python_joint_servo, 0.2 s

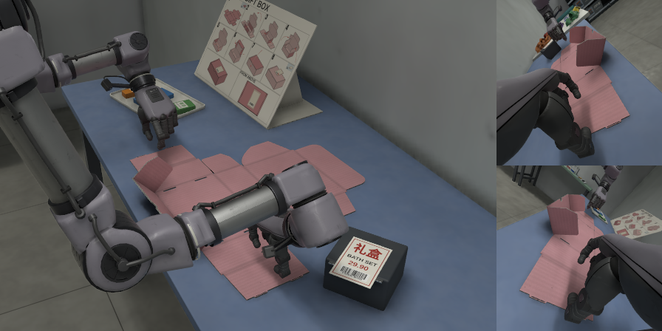R joints 10 15 85 60 -91 -83, 441 -232 45, 1 16 -99, 9 98 16, 34, tips 15 13 112, 24 81 114, 5 44 74, -11 40 66, -27 38 60. L joints 11 19 83 62 -91 -85, 437 270 40, 1 -12 -99, -8 99 -12, 34, tips 16 -13 113, 24 -80 114, 5 -44 74, -11 -40 66, -27 -38 60. Torso joints 542. Base. Camera -36 -938 802, 44 72 -54, 85 -52 0
right.servo_j([0.182, 0.254, 1.491, 1.056, -1.592, -1.446])
right.gripper.move(0.034)
right.move_thumb(0.015, 0.013, 0.112)
right.move_index(0.024, 0.081, 0.114)
right.move_middle(0.005, 0.044, 0.074)
right.move_ring(-0.011, 0.040, 0.066)
right.move_little(-0.027, 0.038, 0.060)
left.servo_j([0.185, 0.325, 1.456, 1.088, -1.595, -1.481])
left.gripper.move(0.034)
left.move_thumb(0.016, -0.013, 0.113)
left.move_index(0.024, -0.080, 0.114)
left.move_middle(0.005, -0.044, 0.074)
left.move_ring(-0.011, -0.040, 0.066)
left.move_little(-0.027, -0.038, 0.060)
torso.move(0.542)
base.move(0.000, 0.000, 0.000)

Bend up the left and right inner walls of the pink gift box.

right.servo_j([0.175, 0.275, 1.488, 1.038, -1.591, -1.456])
left.servo_j([0.187, 0.326, 1.455, 1.088, -1.595, -1.482])
